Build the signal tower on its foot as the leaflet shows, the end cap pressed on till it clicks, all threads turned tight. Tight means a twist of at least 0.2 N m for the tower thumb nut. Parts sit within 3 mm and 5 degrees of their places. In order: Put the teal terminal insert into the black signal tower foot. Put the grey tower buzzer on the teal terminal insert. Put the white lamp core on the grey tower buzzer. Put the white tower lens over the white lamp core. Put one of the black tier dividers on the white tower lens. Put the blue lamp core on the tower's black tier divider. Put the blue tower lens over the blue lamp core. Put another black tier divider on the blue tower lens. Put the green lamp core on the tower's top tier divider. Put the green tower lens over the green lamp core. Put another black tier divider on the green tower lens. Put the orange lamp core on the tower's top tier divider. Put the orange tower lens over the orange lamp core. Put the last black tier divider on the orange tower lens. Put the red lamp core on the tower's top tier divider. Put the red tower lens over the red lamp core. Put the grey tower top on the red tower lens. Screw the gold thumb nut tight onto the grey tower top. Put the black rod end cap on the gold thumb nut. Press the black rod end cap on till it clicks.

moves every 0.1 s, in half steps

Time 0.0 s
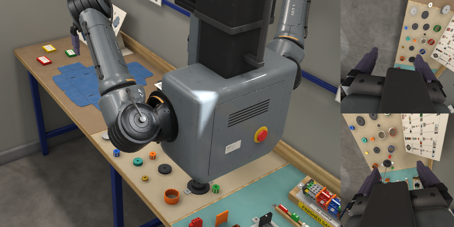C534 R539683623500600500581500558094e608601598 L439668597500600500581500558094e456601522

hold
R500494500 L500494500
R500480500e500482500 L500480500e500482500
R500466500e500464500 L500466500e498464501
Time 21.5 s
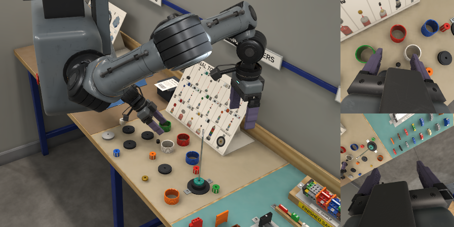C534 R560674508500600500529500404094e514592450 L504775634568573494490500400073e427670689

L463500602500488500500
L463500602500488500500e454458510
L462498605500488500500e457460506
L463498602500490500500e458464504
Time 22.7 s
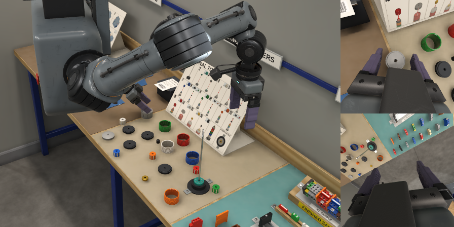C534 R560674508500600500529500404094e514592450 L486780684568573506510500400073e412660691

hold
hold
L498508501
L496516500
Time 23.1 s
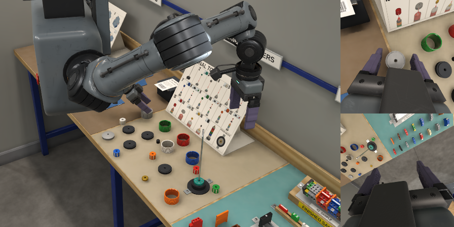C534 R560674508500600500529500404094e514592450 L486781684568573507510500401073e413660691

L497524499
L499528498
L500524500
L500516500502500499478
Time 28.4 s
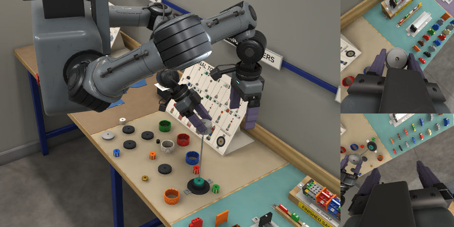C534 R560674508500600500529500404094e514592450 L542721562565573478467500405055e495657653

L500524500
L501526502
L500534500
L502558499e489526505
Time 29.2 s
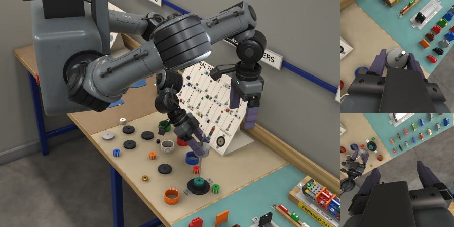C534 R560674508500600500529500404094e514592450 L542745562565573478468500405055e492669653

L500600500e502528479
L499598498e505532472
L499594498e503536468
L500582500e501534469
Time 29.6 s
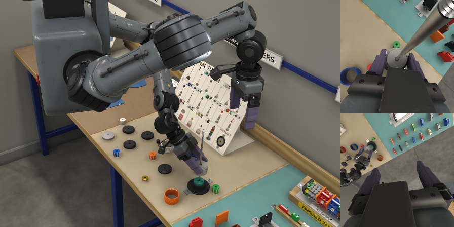C534 R560674508500600500529500404094e514592450 L542767562564573478467500406055e492676648

L500570500e500530471
L500552500
L499538498e489528490
L500524500e484528498
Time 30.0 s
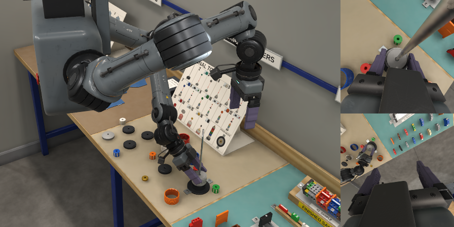C534 R560674508500600500529500404094e514592450 L542780562564573478467500406055e491682643

L500516500500500500513e487520501
hold
L500502500
hold
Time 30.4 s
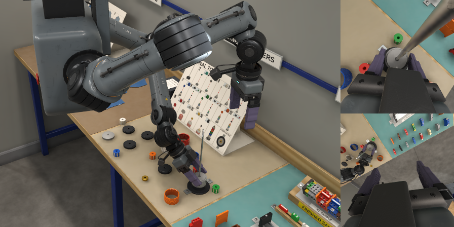C534 R560674508500600500529500404094e514592450 L542782562564573478467500406066e490685643

hold
hold
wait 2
L489496505
L474490510
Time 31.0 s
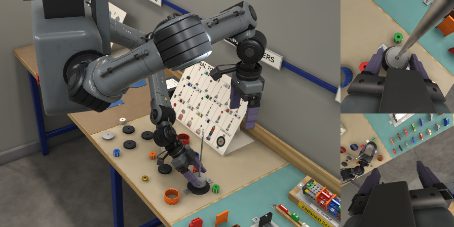C534 R560674508500600500529500404094e514592450 L540781563565573478467500406068e489685644

L451480518e480498538
L433474528500500500477e463502554
L422478546e445506568
L421484564e427510577
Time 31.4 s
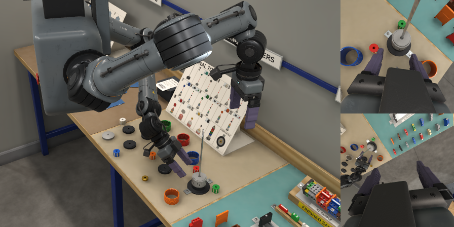C534 R560674508500600500529500404094e514592450 L528777569564573478467500406068e482685655

L429492576e409512580
L435498584e395512578
L438500587e384506574
L439500589e383496566
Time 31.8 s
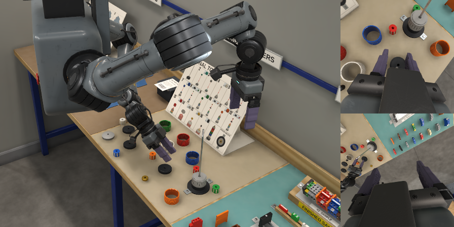C534 R560674508500600500529500404094e514592450 L511776589564573478467500406045e459687672

L439502589
L439502589e406470549
L440500586e405464543
L438502587e415456536
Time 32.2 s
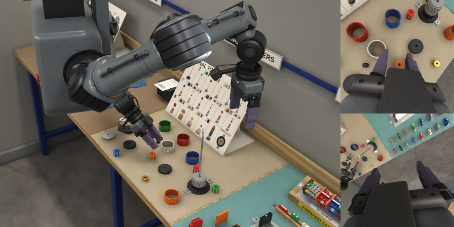C534 R560674508500600500529500404094e514592450 L499776607564573478467500406045e437681684

L438502587e417452531
L440502586e417452524
L437502585e427450518
L438502587
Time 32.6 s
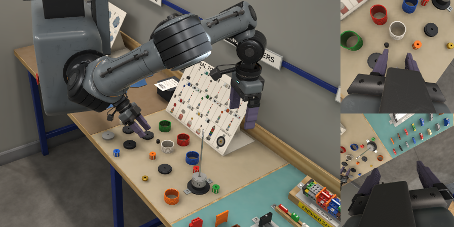C534 R560674508500600500529500404094e514592450 L484776629564573478467500406045e420670689

L441500588
L438502587
L438502587
L439502584
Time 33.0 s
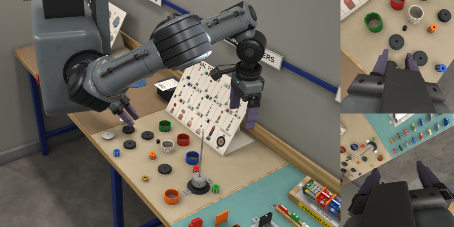C534 R560674508500600500529500404094e514592450 L471776648565573478467500406045e408659691

L444506580
L451514570
L461522555
L473526538
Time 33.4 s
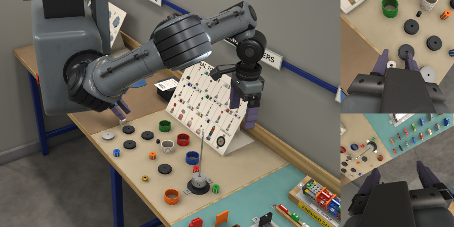C534 R560674508500600500529500404094e514592450 L461779661565573478467501406045e404655690

L484522523
L492514512
L496508506
hold
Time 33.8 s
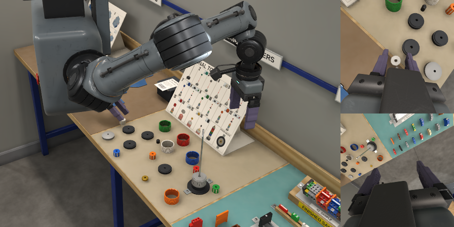C534 R560674508500600500529500404094e514592450 L459783665565573478467500406045e405657690

hold
L500506500
L498514501498500501500
L497520499
L500522500
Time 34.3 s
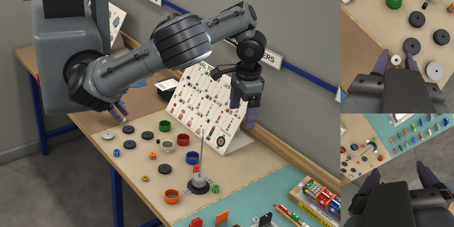C534 R560674508500600500529500404094e514592450 L459786665564573477467500406045e406660690

L499518498
L500512500502500499476
L500506500
hold
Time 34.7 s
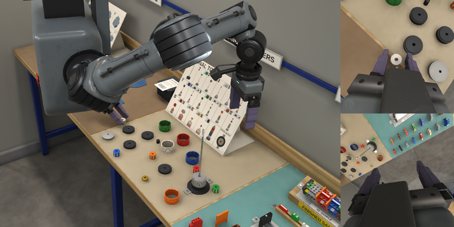C534 R560674508500600500529500404094e514592450 L459788665565573477467500406045e408663690

L499502503
hold
L500500500
hold
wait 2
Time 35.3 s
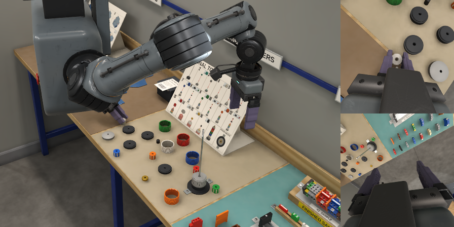C534 R560674508500600500529500404094e514592450 L459789665565573478467500406026e408663690

L500486500
L501470497
L509448491
L521430478
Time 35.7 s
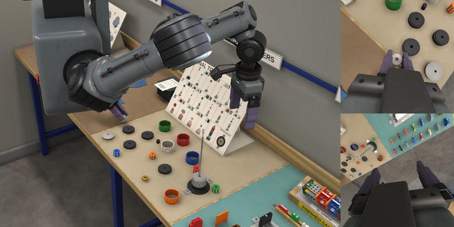C534 R560674508500600500529500404094e514592450 L459782664565573478467501406026e404657690

L535430456
L551438438498500501500
L561446426
L561448426
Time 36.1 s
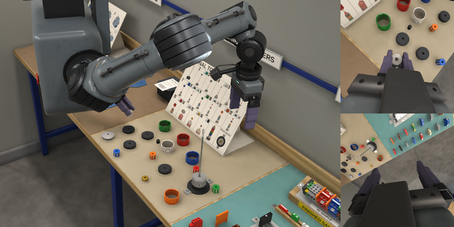C534 R560674508500600500529500404094e514592450 L470768652564573478467500406026e400649690

L561448426
L561448426
L561448426
L559448427
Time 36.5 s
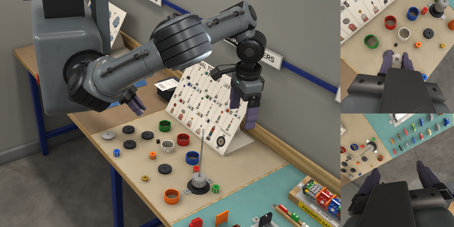C534 R560674508500600500529500404094e514592450 L483756635564573478467500406026e403651690

L559450427
L561448426
L561448426
L561448426e572532505
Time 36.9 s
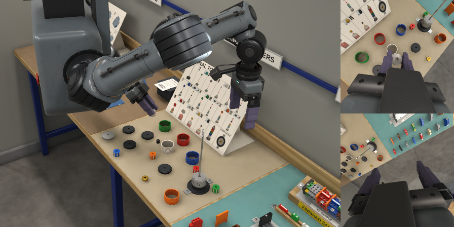C534 R560674508500600500529500404094e514592450 L496745619564573478467500406026e412657691

L561448426
L561448426
L559450425
L561448426
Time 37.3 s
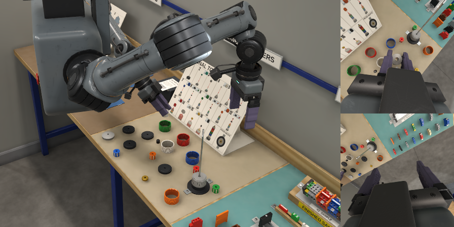C534 R560674508500600500529500404094e514592450 L509733602564573477467500406026e434664690

L562448428e656498463
L560448429e666480445
L560450429e661470428
L558454430
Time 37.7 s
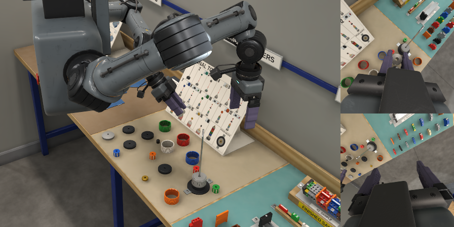C534 R560674508500600500529500404094e514592450 L523721586565573477466500406026e468661679

L554466434
L549478438
L545492445
L542502448e547494444
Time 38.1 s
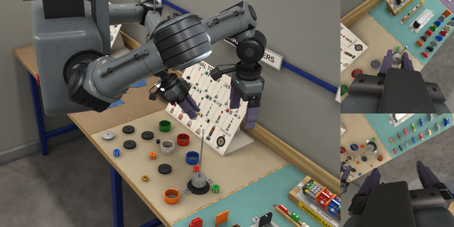C534 R560674508500600500529500404094e514592450 L533716573564573477467500406025e488658663

L537510455e535502451
L530512460e524512461
L523510472e515508474
L514506483e508504483
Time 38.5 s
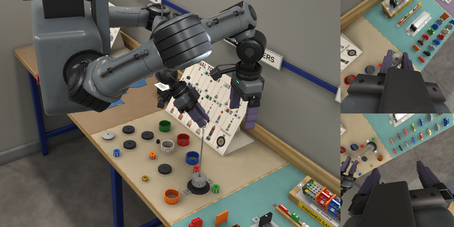C534 R560674508500600500529500404094e514592450 L541718563564573477467499406025e494659654

L506504493
hold
hold
hold
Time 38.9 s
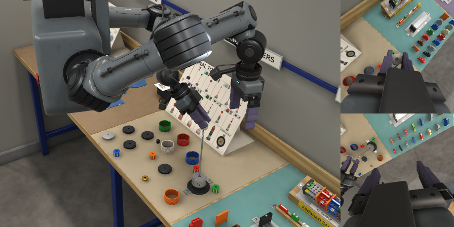C534 R560674508500600500529500404094e514592450 L542719562564573477467499406026e494659654

L502506499
L502512499
L500520500
L501528502
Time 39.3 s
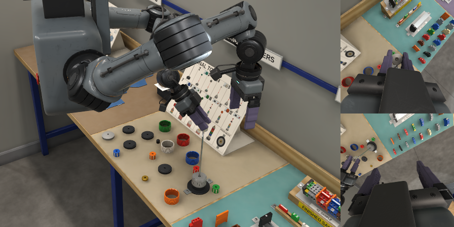C534 R560674508500600500529500404094e514592450 L542720562564573477467499406026e494661654

L498552501
L499572498e485536505
L502582499e486530504
L500594500e487530501
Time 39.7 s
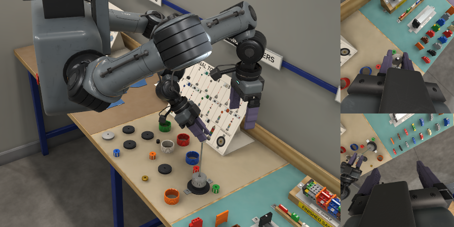C534 R560674508500600500529500404094e514592450 L542735562564573477467500406026e491668655

L500598500e489532496
L500596500e495528489
L498594501e501526482
L497588499e503528477
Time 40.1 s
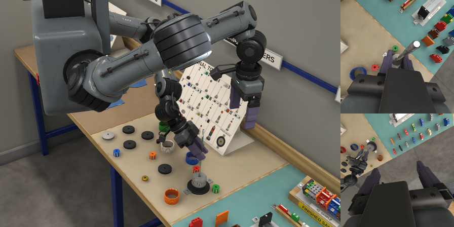C534 R560674508500600500529500404094e514592450 L542754562564573478467500406026e490674652

L499576498e502528475
L500564500e503522477
L498550501
L498534501
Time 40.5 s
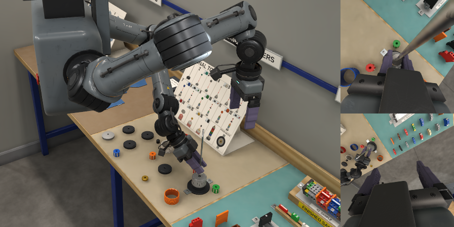C534 R560674508500600500529500404094e514592450 L542771562564573477467500406025e490679647

L500522500
L500514500502500499515
L499506498
L499502498500500500500
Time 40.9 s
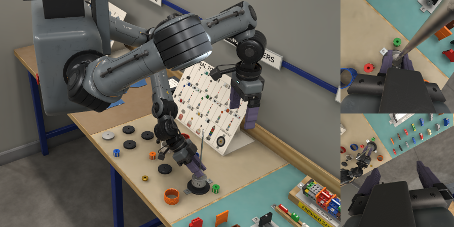C534 R560674508500600500529500404094e514592450 L542775562565573478467500406025e490681646

L500502500
hold
hold
hold
hold
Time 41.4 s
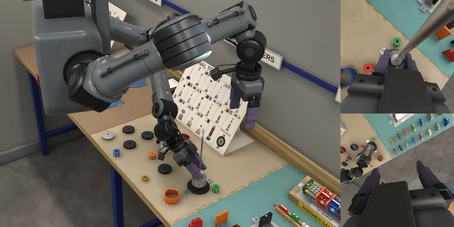C534 R560674508500600500529500404094e514592450 L542775562564573478467500406040e490681646

L489498505500500500532
L475498509
L455500518e493492519
L440502527e480498533
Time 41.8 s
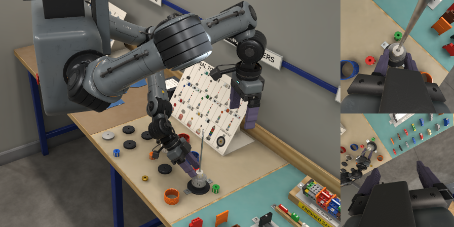C534 R560674508500600500529500404094e514592450 L535775565564573477467500406043e489681648

L434502549e451512557
L436502568500498500500e426520575
L450500584500496500500e413518579
L464500591500496500500e404512578
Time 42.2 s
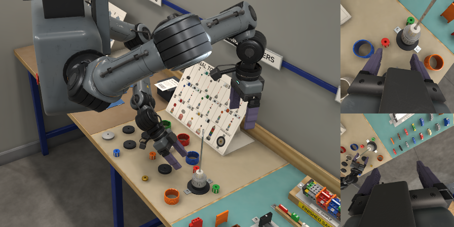C534 R560674508500600500529500404094e514592450 L523775581564573479469500405072e475684663

L470500595500496500500e405500571
L470500595500496500500e407492561
L472500594499496498500
L474502593499496498500
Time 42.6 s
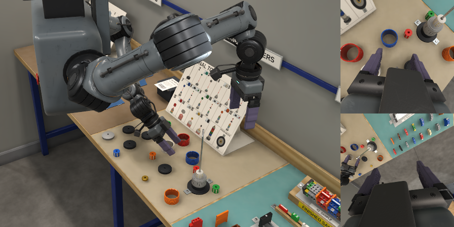C534 R560674508500600500529500404094e514592450 L517775600565573481472500404072e455682678

L476508583500496500500
L479516571500496500500
L483522554500496500500e457498513
L487524539e468506506
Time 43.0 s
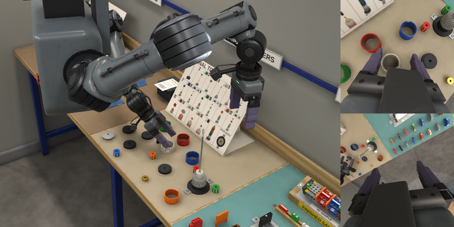C534 R560674508500600500529500404094e514592450 L513778615566573482474500403072e444678683

L492522526500498500500
L499514513
L501506506
hold
hold
